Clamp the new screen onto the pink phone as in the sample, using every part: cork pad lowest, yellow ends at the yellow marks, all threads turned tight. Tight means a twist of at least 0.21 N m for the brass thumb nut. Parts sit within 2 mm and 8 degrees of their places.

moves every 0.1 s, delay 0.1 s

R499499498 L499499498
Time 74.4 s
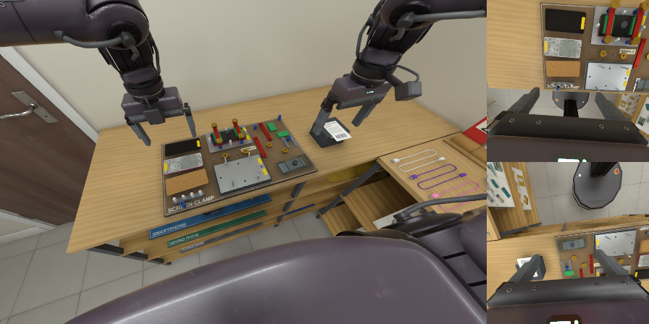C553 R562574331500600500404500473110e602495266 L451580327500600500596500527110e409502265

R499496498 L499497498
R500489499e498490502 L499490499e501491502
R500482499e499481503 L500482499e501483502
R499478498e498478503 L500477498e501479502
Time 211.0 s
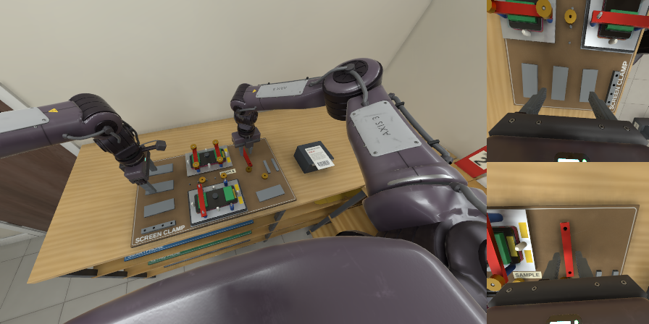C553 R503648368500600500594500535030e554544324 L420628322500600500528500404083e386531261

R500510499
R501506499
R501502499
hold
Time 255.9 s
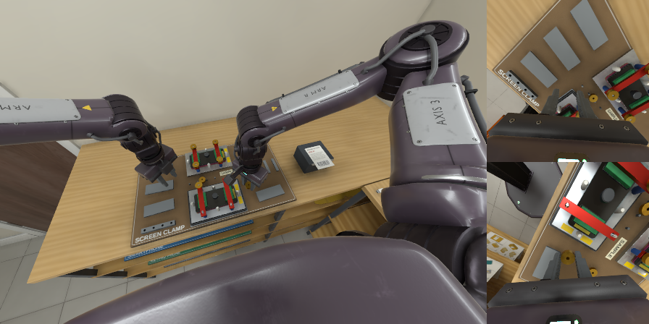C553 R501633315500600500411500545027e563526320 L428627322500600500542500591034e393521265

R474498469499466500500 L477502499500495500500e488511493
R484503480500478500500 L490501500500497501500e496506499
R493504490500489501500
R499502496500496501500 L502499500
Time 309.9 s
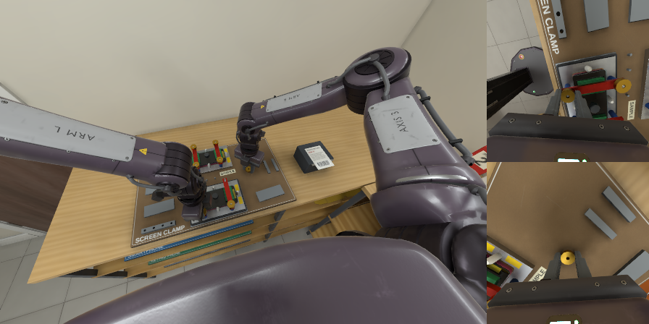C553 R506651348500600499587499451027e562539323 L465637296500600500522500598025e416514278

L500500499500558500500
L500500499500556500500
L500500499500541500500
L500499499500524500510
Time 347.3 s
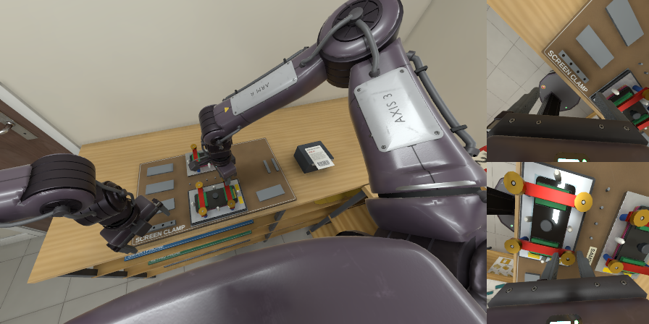C553 R482637328500600500432500574034e543523318 L432628279500600500553500585110e376530241

hold
hold
R501500499
hold
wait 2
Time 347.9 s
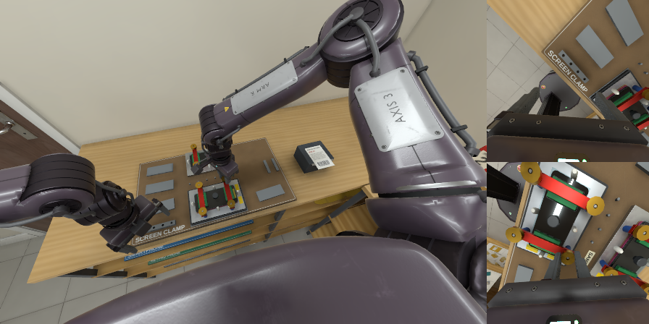C553 R483637328500600500428500569025e543522318 L432628279500600500553500585110e376530241

R501500499500516500500
R501500499500534500500
R501500499500547500500
R501500499500555500500
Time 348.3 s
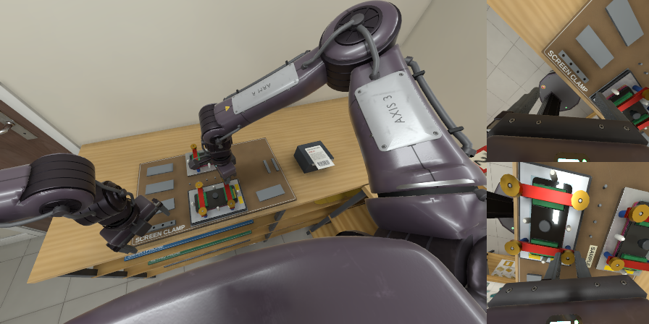C553 R483637328500600500465500594025e545526320 L432628279500600500553500585110e376530240

R501500499500558500500
R501500499501559500500
R501500499501559500500
R501500499500558500500
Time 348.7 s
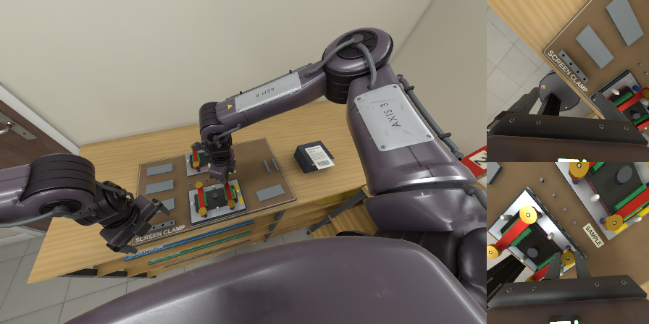C553 R483637328500600500552500586026e549534322 L432628279500600500553500585110e376530240

R501500499500558500500e503514503
R501500499500558500500
R501500499500558500500e499509501
R501500499500559500500e498503500
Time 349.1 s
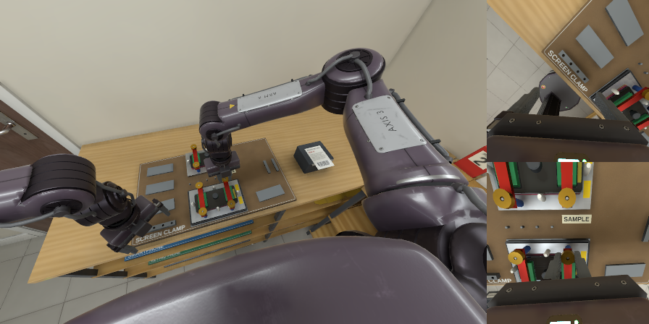C553 R483637328500600500599500513025e551539323 L432628279500600500553500585110e376530241

R501500499500559500500e498502500
R501500499500558500500e498502500
R501500499500558500500e498501500
R501500499500559500500e498501500
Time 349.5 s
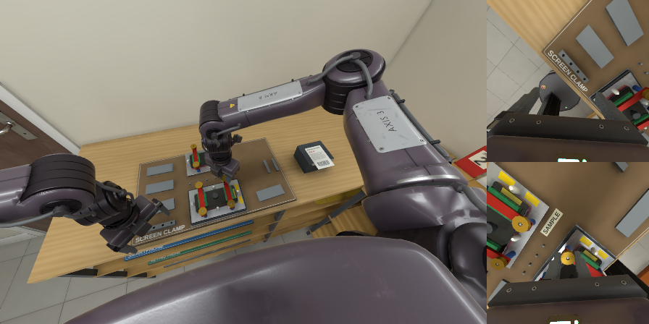C553 R483637328500600500572500431025e551539324 L432628279500600500553500585110e376530241

R501500499500559500500e497502500
R501500499500558500500e497502500
R500500499500558500500e497501500
R500500499500559500500e497502500
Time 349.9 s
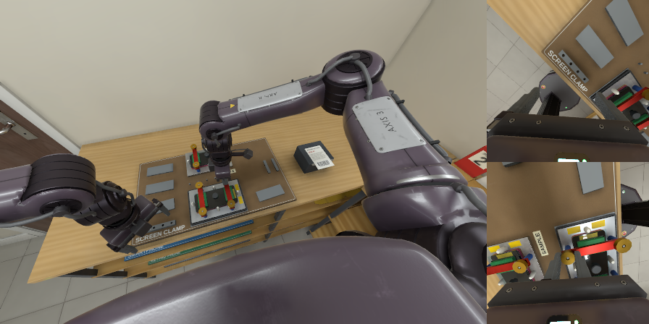C553 R483637328500600500490500400025e551540324 L432628279500600500553500585110e376530241

R500500499500558500500e498502500
R501500499500557500500e498501500
R501500499500550500500
R501500499500540500510
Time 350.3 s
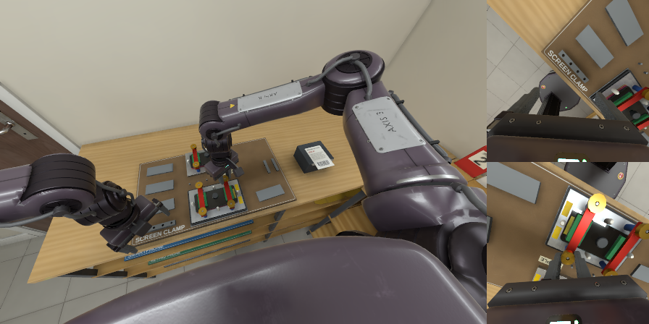C553 R483637328500600500419500441025e551541324 L432628279500600500553500585110e376530241

R501500499500523500509
R501500499500508500500
hold
hold
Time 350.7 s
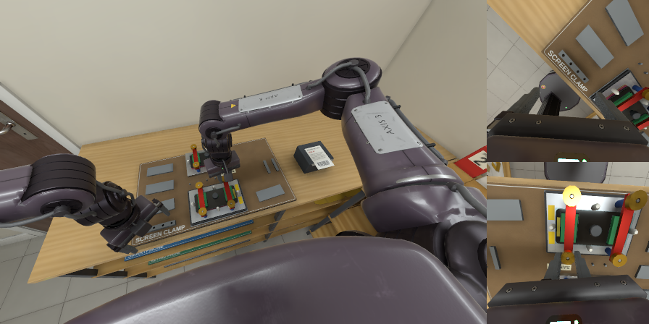C553 R483638328500600500409500459035e552543324 L432628279500600500553500585110e376530241

hold
hold
hold
R501499499500485500500e495494499
R501499499500468500500
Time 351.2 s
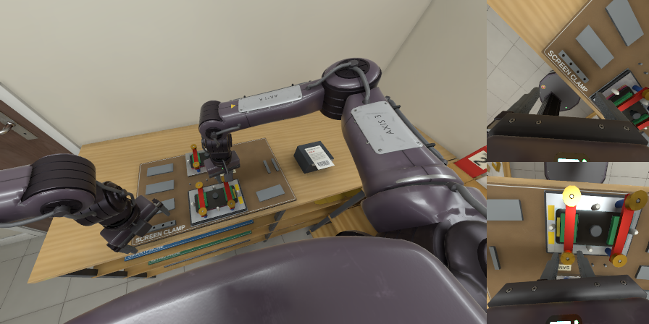C553 R483637328500600500417500445034e551542324 L432628279500600500553500585110e376530241

R500499499500455500500
R501500499500446500500e494487498
R501500500500442501500
R501499499500441501500e494486497
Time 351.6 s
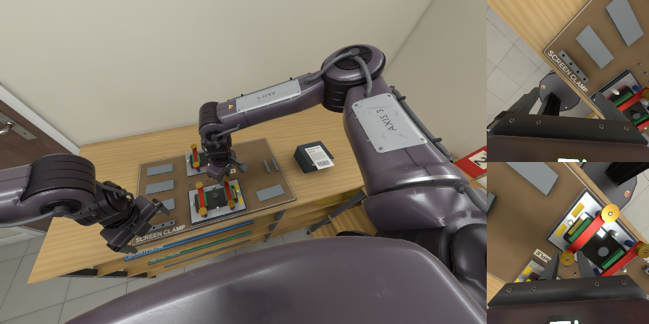C553 R483638328500600500473500404034e550536323 L432628279500600500553500585110e376530241

R501499499500442500500
R501499499500442500500e489483495
R501499499500442500500
R501499500500442500500
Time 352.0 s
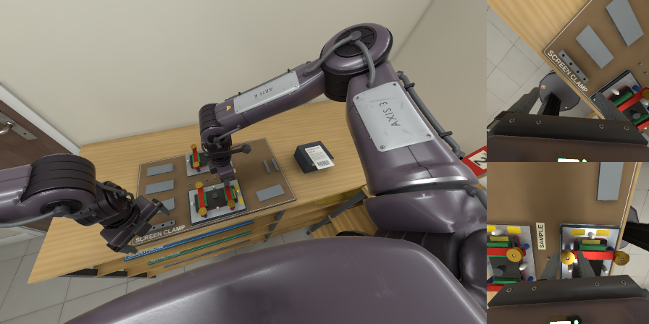C553 R483637328500600500559499419034e546529321 L432628279500600500553500585110e376530241

R502499499500442500500
R502499499500441501500e490484493
R501500499500441501500
R501499500500442500500e494494497
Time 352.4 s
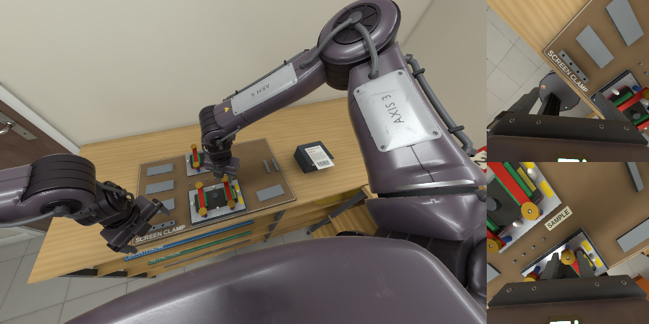C553 R483638328500600500600500496034e542522318 L432628279500600500553500585110e376530241

R501499499500442500500e500503501
R501499499500442501500e502505502
R501500500500442501500
R502500500500442500500e497499499
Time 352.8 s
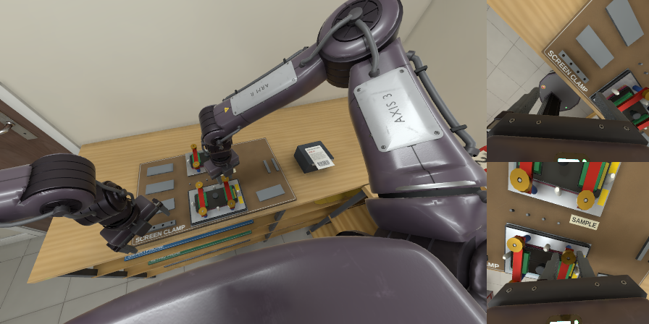C553 R483638328500600500566500575034e542521318 L432628279500600500553500585110e376530241

R501499499500442500500e499502501
R501499499500442500500e499500500
R501499499500441500500e499501500
R502500499500441500500e501503501
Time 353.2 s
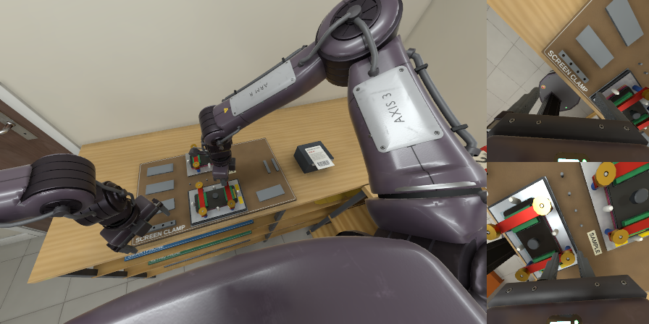C553 R483637328500600500482500598034e542521318 L432628279500600500553500585110e376530241

R501499499500442501500e499499500
R501499499500444501500e500502501
R501499499500451500500e503507503
R501500499500462500466
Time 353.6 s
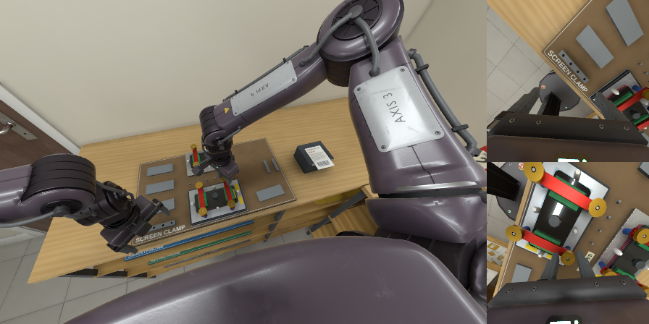C553 R483637328500600500415500552034e543522318 L432628279500600500553500585110e376530241

R501500500500479500500
R502500499500493500500
R501499499
hold
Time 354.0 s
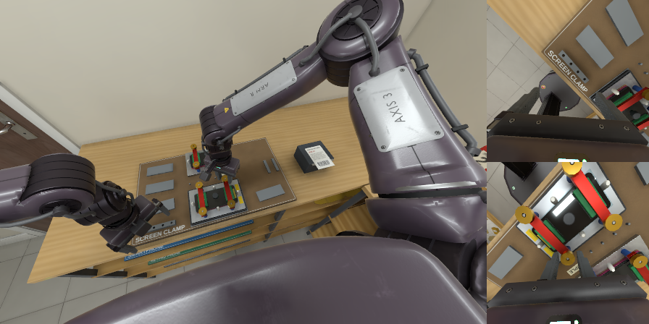C553 R483637328500600500406500535027e542522318 L432628279500600500553500585110e376530241

hold
hold
hold
R501499500500516500500
R501499500500533500500
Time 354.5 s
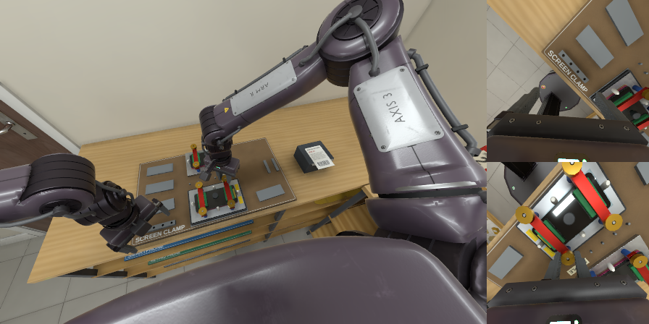C553 R483637328500600500410500544025e543522318 L432628279500600500553500585110e376530241

R501499500500545500500
R501499500500554500500
R501499499500557500500
R501499499500558500500
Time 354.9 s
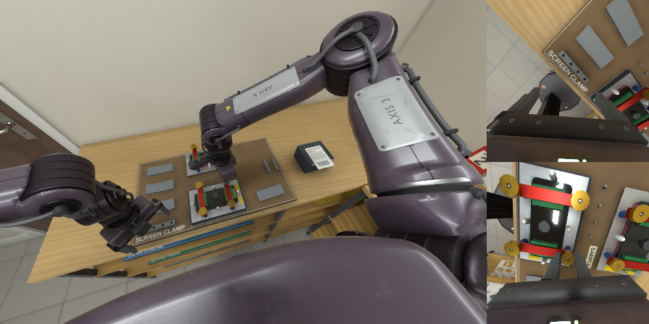C553 R483637328500600500467500595025e547529321 L432628279500600500553500585110e376530240

R502499499500558500500
R502499499500559500500
R501499499500559500500
R501499499500558500500e502512502
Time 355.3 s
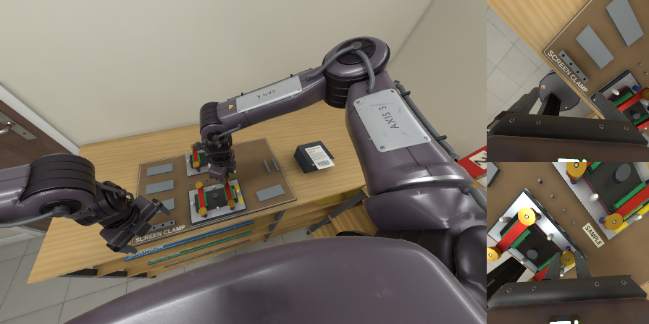C553 R483637328500600500554500584025e550537323 L432628279500600500553500585110e376530240

R501499498500558500500
R501499498500558500500e499506501
R501499498500558500500e497503500
R501499498500558500500e498501500
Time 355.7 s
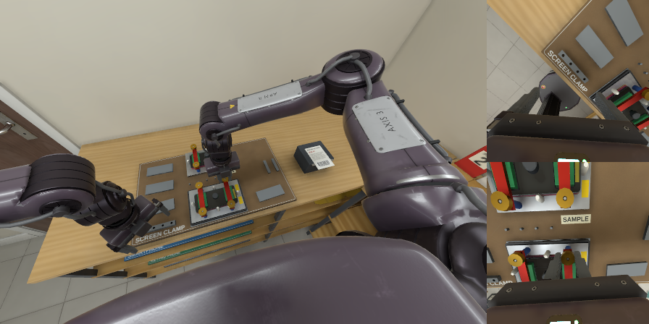C553 R483638328500600500599500510025e551540323 L432628279500600500553500585110e376530240

R501499498500558500500e497503500
R501499498500558500500e498500500
R500499498500559500500e497501500
R500499498500559500500e498500500
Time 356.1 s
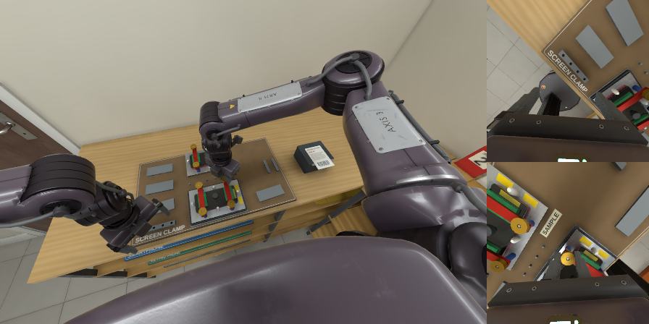C553 R483638328500600500570500429025e551540323 L432628279500600500553500585110e376530240

R500499498500558500500e498502500
R500499499500558500500e498500500
R500499499500558500500e498501500
R500499499500558500500e498500500
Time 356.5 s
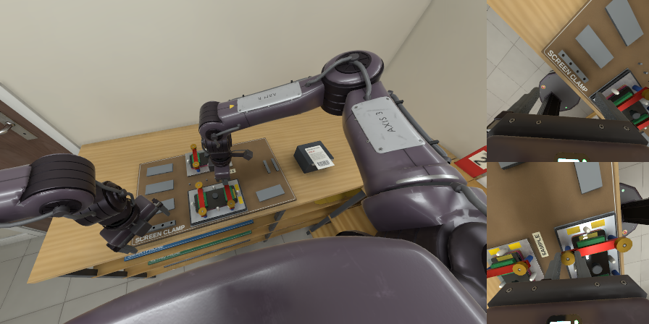C553 R483638328500600500488500401025e551540324 L432628279500600500553500585110e376530240

R500499499500559500500e499502500
R500499499500557500500
R500499499500549500500
R500499500500538500510
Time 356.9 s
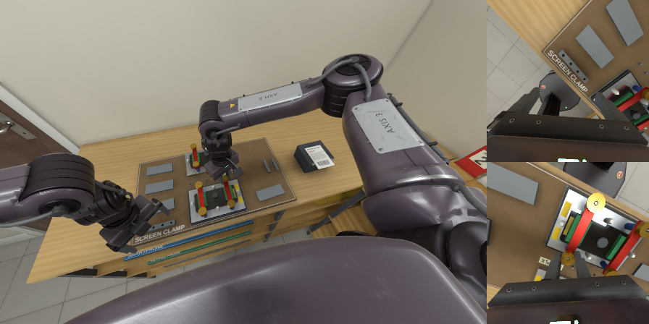C553 R483637328500600500418500443025e552543324 L432627279500600500553500585110e376529240

R500499500500521500509
R500499500500507500500
hold
hold
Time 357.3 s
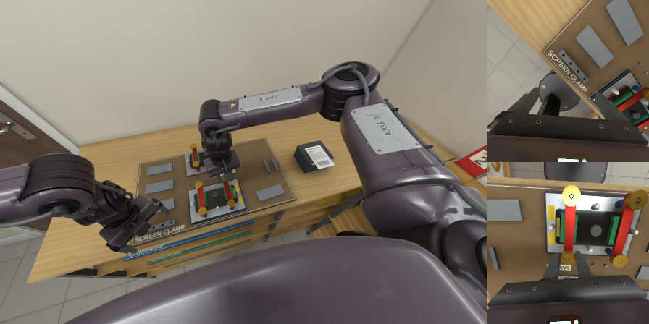C553 R482637328500600500409500459035e552545324 L432628279500600500553500585110e376529240

hold
hold
hold
R502500499500482500500e499493500
R502500499500462501500
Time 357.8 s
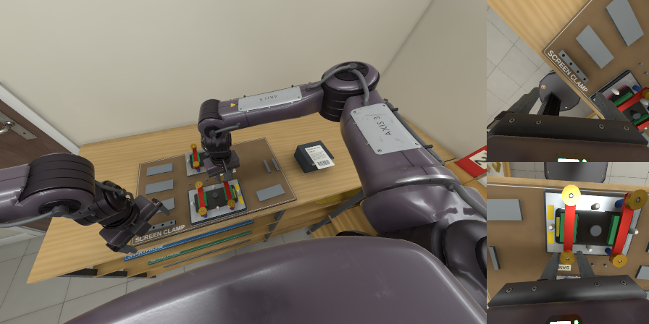C553 R483638328500600499414500449034e552544324 L432628279500600500553500585110e376530240

R501499499500451501500
R501499499500445500500e493485498
R501499499500442500500
R501499499500442501500
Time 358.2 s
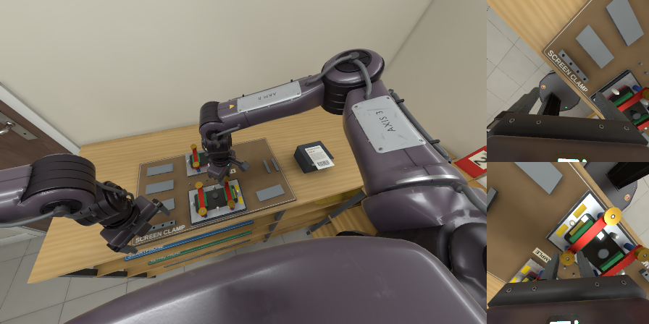C553 R483638328500600499478499402034e550538323 L432628279500600500553500585110e376530241

R501499499500442501500
R501499499500441500500e491483496
R502499499501441500500
R501499499500442501500
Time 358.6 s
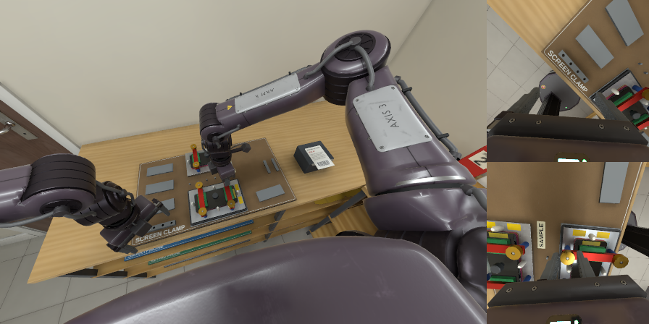C553 R483638328500600500563499423034e547531322 L432628279500600500553500585110e376530241

R501499499500442501500e491485495
R501499500500442500500
R502499499500442500500
R502499499500442501500
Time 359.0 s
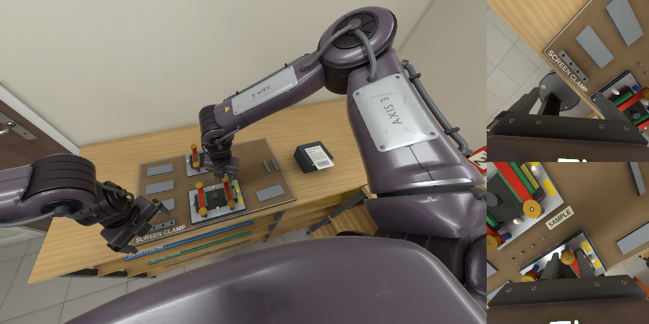C553 R483638328501600499600499501034e544525319 L432628279500600500553500585110e376530241

R501499499500442501500e495494497
R501499500500441500500e498501500
R502500499500441500500e498501500
R501500499500442501500e498499499
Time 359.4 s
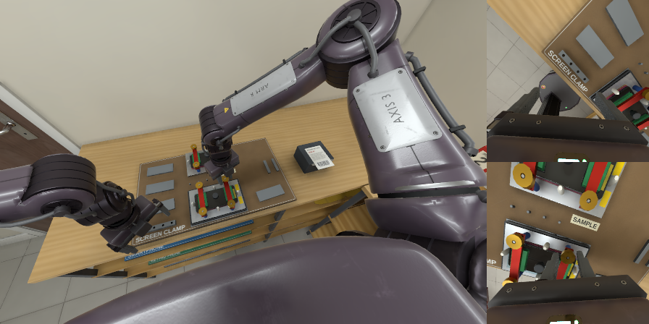C553 R483638328501600499561500579034e542522318 L432628279500600500553500585110e376530241

R501499499500442501500e499501500
R501499499500443500500e500502501
R501499499500448500500e501505502
R501499499500457500466e503507503
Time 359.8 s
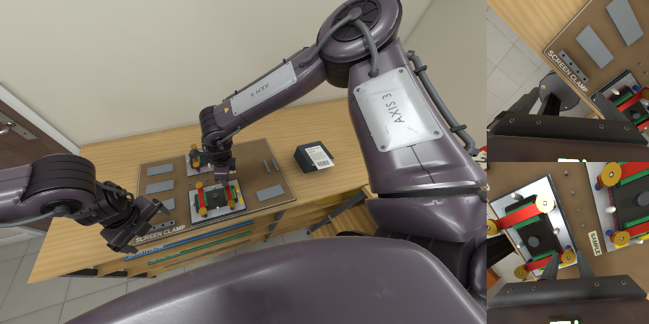C553 R483637328501600500481500598034e543523319 L432628279500600500553500585110e376530241

R502500500500475500500
hold
R501499499500499500500
hold
